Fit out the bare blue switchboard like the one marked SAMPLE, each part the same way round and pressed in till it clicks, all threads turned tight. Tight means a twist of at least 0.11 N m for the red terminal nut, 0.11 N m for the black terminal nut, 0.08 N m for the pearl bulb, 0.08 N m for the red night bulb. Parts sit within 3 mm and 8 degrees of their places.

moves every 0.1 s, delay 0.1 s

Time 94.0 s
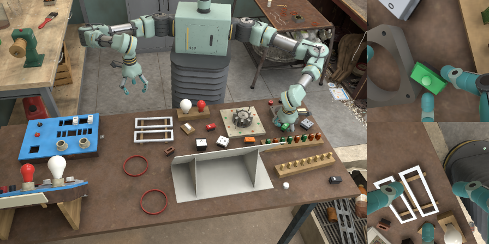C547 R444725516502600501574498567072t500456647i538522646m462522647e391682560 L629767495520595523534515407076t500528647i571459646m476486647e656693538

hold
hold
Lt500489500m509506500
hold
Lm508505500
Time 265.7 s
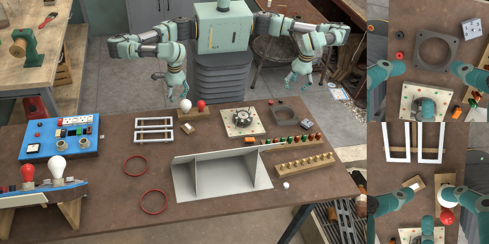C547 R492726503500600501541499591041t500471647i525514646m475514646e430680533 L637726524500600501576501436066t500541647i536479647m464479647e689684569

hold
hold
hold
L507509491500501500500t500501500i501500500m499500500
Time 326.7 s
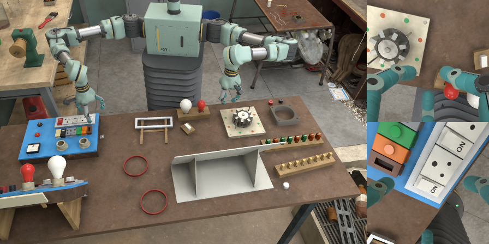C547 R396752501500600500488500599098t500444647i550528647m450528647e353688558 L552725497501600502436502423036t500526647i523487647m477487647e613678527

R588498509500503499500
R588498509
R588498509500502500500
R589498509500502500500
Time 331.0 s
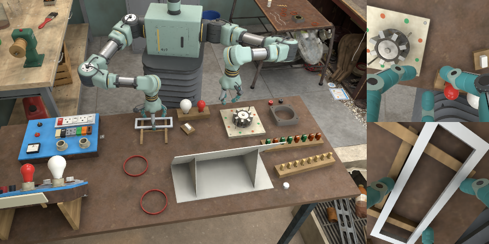C547 R464771507500600500494500600091t500443647i544526647m455526646e395705517 L552725497501600502436502423036t500526647i523487647m477487647e613678527

Ri496497500m499500500
Ri496497500
Ri496497500
Ri496498500
Rt500506500i495497500m506497500
Rt500512500i491495499m511494499
Rt500515499i487492497m516491498
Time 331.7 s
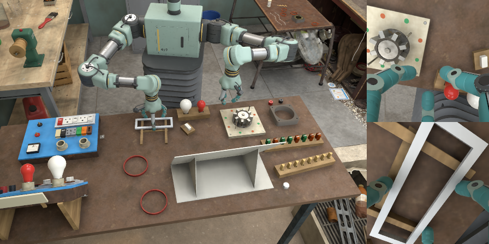C547 R464771507500600500494500600086t500443647i540524647m457525646e395705517 L552725497501600502436502424036t500526647i523487647m477487647e613678527

Ri488491497m512492498
R499494501500506500500t500516498i488488497m510491498
R499485501500518500500i491487498m505491499
R497471500500532500500i493487498
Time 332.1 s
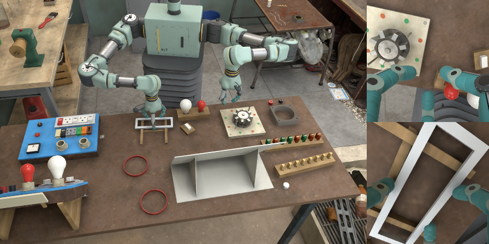C547 R464770507500600500497500600076t500445646i534524646m466524646e395704517 L552725497501600502436502424036t500526647i523487647m477487647e613678527

R494456499500546500500
R481451495500555500500i494486498m504490499
R463456489500560500500
R444467482500562500500
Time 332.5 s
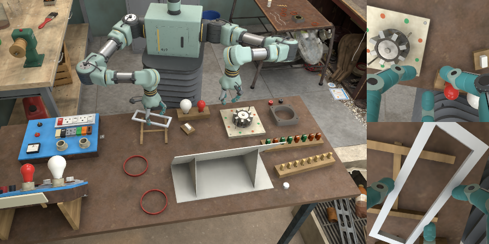C547 R462758505500600500543500590076t500444646i534523646m465523646e391700518 L552725497501600502436502424036t500526647i523487647m477487647e613678527

R431480478500562499500t500516499i495486498m503491499
R423488475500563500500
R420494474500563500500
R419495474500563500500i495486498m501491499
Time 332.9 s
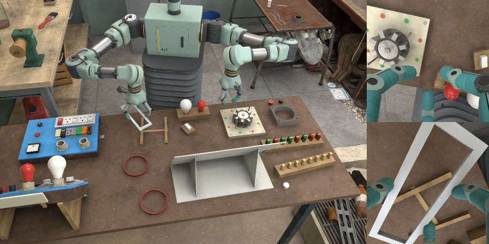C547 R441752499500600500590500544076t500444646i535522646m465523646e376700529 L552725497501600502436502424036t500526647i523487647m477487647e613678527

R419496474500562500500
R419496474500562501500
R419496474500563501500i495487498m500490499
R419496473500563501500
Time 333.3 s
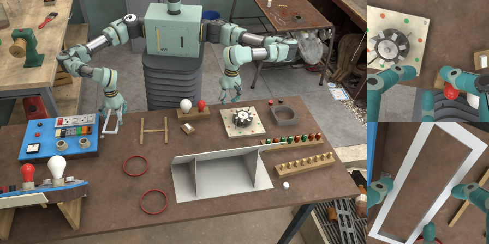C547 R416751490500600500598500479077t500444646i535522646m465522646e365701540 L552725497501600502436502423036t500526647i523487647m477487647e613678527

R419496474500563501500
R420496474500562501500
R422497475500562501500
R429502478500556501500
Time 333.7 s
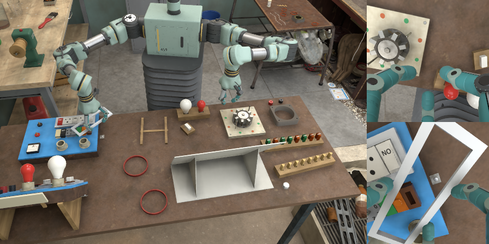C547 R391750482500600501563500422077t500443646i534522646m464522646e362701545 L552725497501600502436502423036t500526647i523487647m477487647e613678527

R441511482500546501500
R458517487499531501500
R476519493499518501500
R489515497
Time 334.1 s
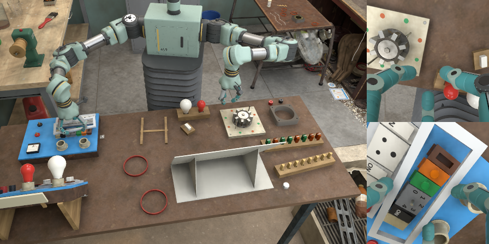C547 R374754476501600501520501402077t500443646i534522646m464521646e362703545 L552725497501600502436502424036t500526647i523487647m477487647e613678527

hold
hold
hold
hold
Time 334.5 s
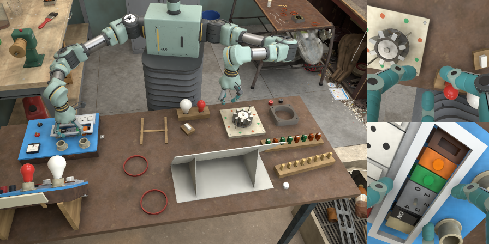C547 R372757475500600500515500401077t500443646i534522646m464521646e362705545 L552725497501600502436502424036t500526647i523487647m477487647e613678527

hold
hold
R501499502
R502499502
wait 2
R501498501
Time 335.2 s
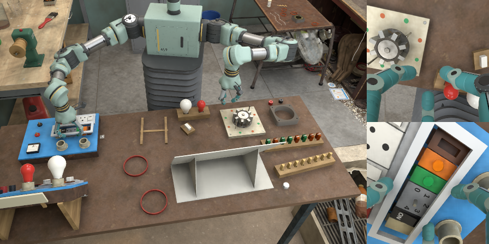C547 R372757475500600500515500401077t500443646i534522646m464521646e362705545 L552725497501600502436502424036t500526647i523487647m477487647e613678527

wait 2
R501499500504500500500
R502500498507500501500
R503501496509500501500
R503501496509499501500
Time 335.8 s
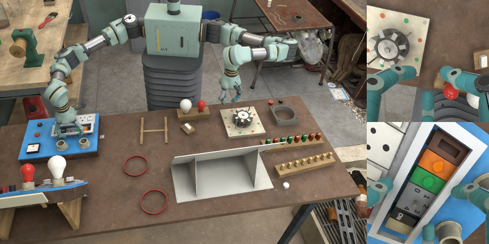C547 R372757475500600505515505401077t500443646i534522646m464521646e364703542 L552725497501600502436502424036t500526647i523487647m477487647e613678527

R502500498507500501500
hold
R500499501502500501500
R500499501
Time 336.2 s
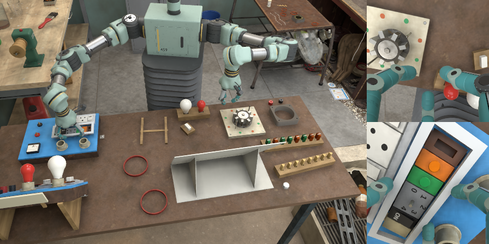C547 R373758474499599512516512402077t500443646i534522646m464521646e367702538 L552725497501600502436502424036t500526647i523487647m477487647e613678527

hold
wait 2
R501499501
R501500501
R501502501
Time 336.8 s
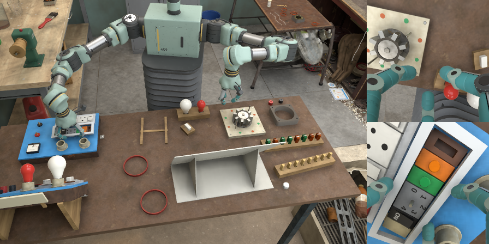C547 R373758474498599512516512402077t500443646i534522646m464521646e368702537 L552725497501600502436502423036t500526647i523487647m477487647e613678527

R500503501
R500503501
R500501502
hold
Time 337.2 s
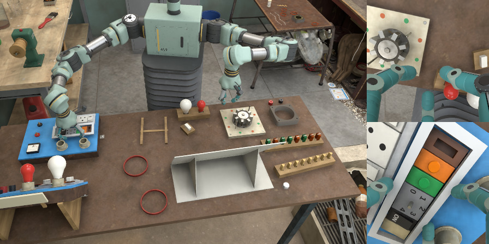C547 R373759474498599512516512402077t500443646i534522646m464521646e368703537 L552725497501600502436502424036t500526647i523487647m477487647e613678527

R500499503
hold
hold
hold
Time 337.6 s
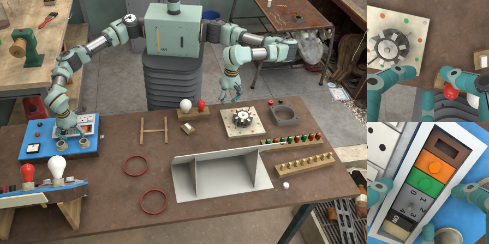C547 R373759474498599512516512402078t500442646i534522646m464522646e367703538 L552725497501600502436502424036t500526647i523487647m477487647e613678527

Rt501513499i496491498m500493499
Rt500504500i499497500m500498500
Rt500499500i501500500m499500500
Rt500498500i502501500m498501500
Rt500497500i503501500m497501500
Rt500496500i504501500m495502500
Ri513505500m488505500
Rt500501500m490504500
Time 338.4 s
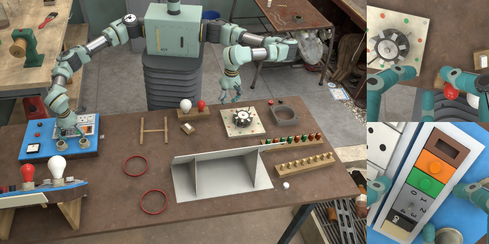C547 R373759474498599512516512402086t500438646i538524646m461524646e367703538 L552725497501600502436502424036t500526647i523487647m477487647e613678527

Rt500504500i508503500
Rt500507500m498501500
hold
R501498500
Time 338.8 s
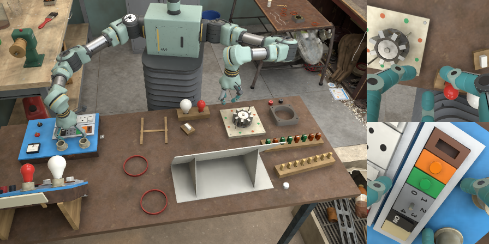C547 R373759474498599512516512402095t500443646i547528646m452527646e367703538 L552725497501600502436502424036t500526647i523487647m477487647e613678527

R501497499499500500500
R501491500496500499500
R500486502493500499500
R498485507490500498500
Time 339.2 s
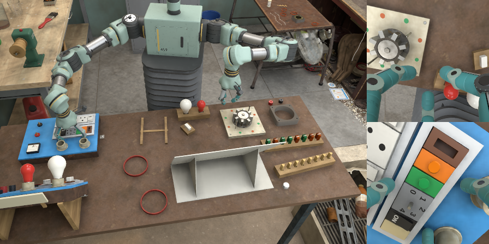C547 R373758474499599510516511402094t500445646i547528646m452528646e366703539 L552725497501600502436502423036t500526647i523487647m477487647e613678527

R497486511490500498500
R497490510492500499500
hold
hold
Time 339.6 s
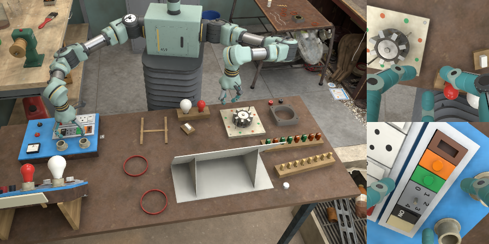C547 R372755476500600501516501401094t500445646i547528646m452528646e361703545 L552725497501600502436502424036t500526647i523487647m477487647e613678527

R501498502
hold
hold
Rt500504500i496498500m504498500
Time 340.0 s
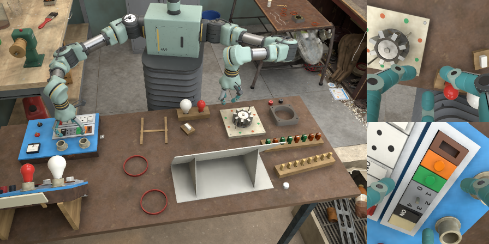C547 R372754476500600500516500401094t500445646i547528646m452527646e361703546 L552725497501600502436502424036t500526647i523487647m477487647e613678527

Rt500512500i490494500m511494500
Ri490494500m511494500
Rt500501500i499499500m502499500
Rt500504500i494496500m506496500
Ri497498500m503498500
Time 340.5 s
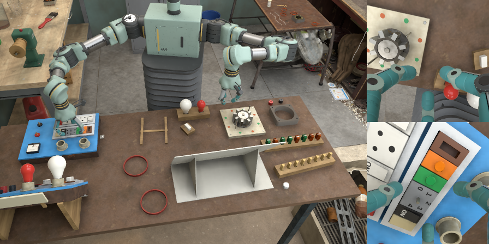C547 R372754476500600500516500401076t500453646i540523647m461523646e361703546 L552725497501600502436502424036t500526647i523487647m477487647e613678527

hold
Ri497498500m503499500
R500499501t500506499i492495498m508495498
R500502501t500502500i497498500m502499500
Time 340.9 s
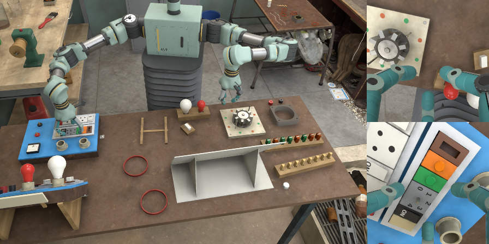C547 R372754476500600500516500401066t500458646i535520647m465520646e361703546 L552725497501600502436502424036t500526647i523487647m477487647e613678527

R500506501i501501500m498501500
R501510501t500498501
R501513501m497502501
R501513501
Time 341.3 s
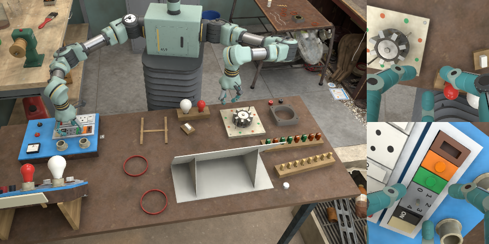C547 R372757476500600500516500401064t500459646i534520646m465520646e361705546 L552725497501600502436502424036t500526647i523487647m477487647e613678527

R500512501
R500511502
R500514502i501501501
R500517501
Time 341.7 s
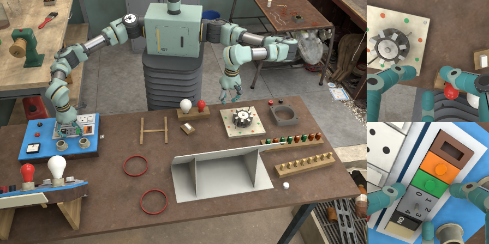C547 R372758476500600499516499401066t500459647i535520646m464520646e361706546 L552725497501600502436502423036t500526647i523487647m477487647e613678527

R500518502
hold
Rt500502500i502502502
R499517502
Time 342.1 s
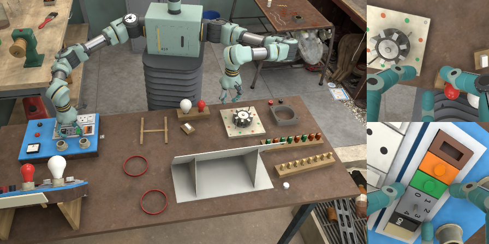C547 R372759476500600498516498401066t500458647i535519645m464520646e361707546 L552725497501600502436502424036t500526647i523487647m477487647e613678527

hold
Ri503503502
Rt500503500m501502502
R499516502502498500500i503504503
R499509502503488500500
R500500503503475500500t500504500
R503486506503460501500i504504503m502503502
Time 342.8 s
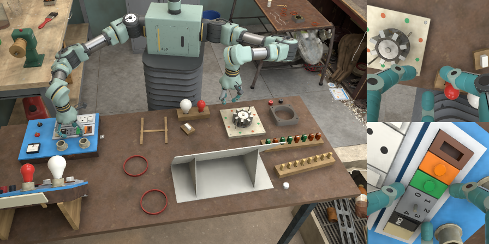C547 R372759476500600498521498402066t500458647i534521646m463518646e362706546 L552725497501600502436502424036t500526647i523487647m477487647e613678527

R510471512502448500500m502505502
R521460523501440500500t500501500i505499501m501503501
R531454537501437500500t500498500i503495500m500499499
R539456546500436500500i499496499
